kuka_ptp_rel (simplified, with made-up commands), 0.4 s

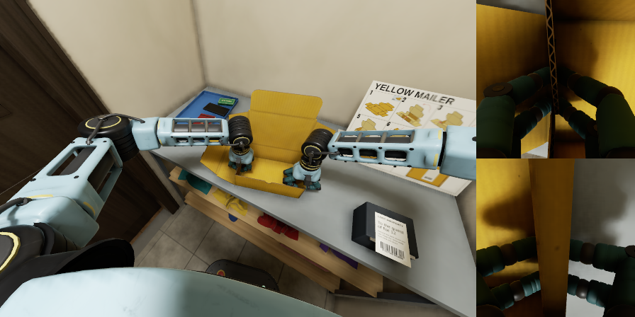R joints 105 28 -128 99 -82 63 -25, 458 -139 828, 0 -8 -100, 0 -100 8, 8, tips 18 -18 107, 19 6 104, -19 6 104, -19 -17 105. L joints 78 33 -92 100 -112 79 -19, 489 91 842, 19 0 -98, 2 -100 1, 0, tips 19 6 130, 19 -8 130, -19 -9 130, -19 4 131. Torso joints 666. Base. Head 14 52. Camera 124 20 1360, 60 14 -79, 23 -97 0

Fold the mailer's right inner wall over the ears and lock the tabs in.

R: PTP_REL {A1 -0.10, A2 -0.02, A3 -0.03, A4 -0.05, A5 -0.10, A6 -0.06, A7 0.03}
R: GRIP(0.0)
R: SET_thumb({thumb_x 0.0, thumb_y 3.3, thumb_z -0.9})
R: SET_index({index_x 0.0, index_y -3.6, index_z 3.2})
R: SET_middle({middle_x 0.0, middle_y -3.4, middle_z 3.3})
R: SET_ring({ring_x 0.0, ring_y 1.7, ring_z 0.1})
L: PTP_REL {A1 -0.01, A2 0.08, A3 -0.01, A4 0.10, A5 -0.03, A6 -0.02, A7 0.03}
